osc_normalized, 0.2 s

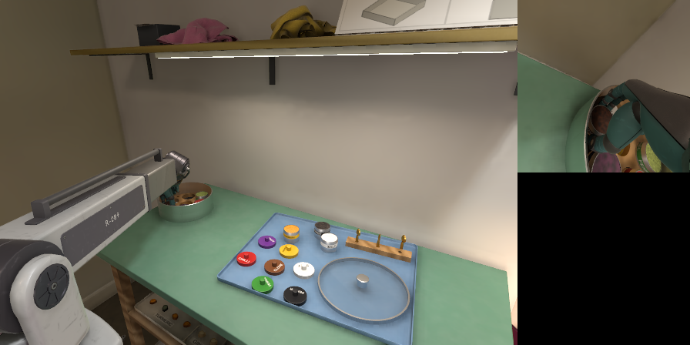R 738 225 41, 0 0 -100, 59 81 0, 52, tips 15 11 122, 24 78 123, 7 78 124, -8 29 64, -17 31 56. Base. Camera -137 -440 586, 88 29 -38, 31 -95 -3

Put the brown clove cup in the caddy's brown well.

[-0.008, -0.073, 0.163, 0.000, 0.000, 0.000, -0.44, 0.000, -0.016, -0.003, -0.006, 0.033, 0.000, 0.000, 0.037, -0.003, -0.004, 0.006, 0.033, -0.008, 0.005, 0.031, 0.000, 0.000, 0.000]
